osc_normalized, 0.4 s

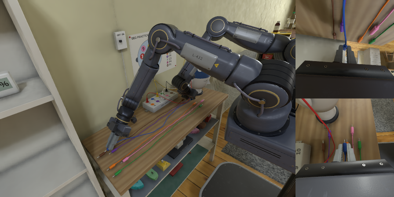R 455 -58 62, 4 -67 -74, -100 -4 -2, 11. L 503 536 64, 0 69 -73, -100 -5 -4, 10. Base. Camera -1 703 577, 66 -56 -50, -68 -73 -9

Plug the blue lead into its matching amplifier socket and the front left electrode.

[-0.095, 0.044, 0.387, 0.388, -0.021, 0.194, 1.00, 0.142, -0.313, 0.285, -0.270, -0.164, 0.158, 1.00, 0.000, 0.000, 0.000]
